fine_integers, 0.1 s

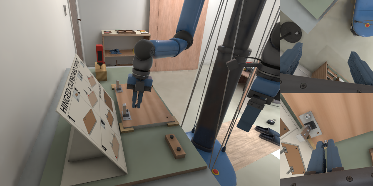R 519 -260 116, 14 -2 -99, -55 83 -10, 10. L 515 113 220, 3 -4 -100, -99 16 -3, 94. Base. Camera 980 40 483, -74 -46 -49, -55 84 4
51857,-26013,11555,-8749,28822,-932,972,51490,11266,22001,20269,-23940,703,9400,0,0,0

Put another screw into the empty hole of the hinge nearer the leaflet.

54464,-26465,8823,-11861,28736,-273,0,51531,11233,21972,20264,-23933,700,9400,2,-7,-2
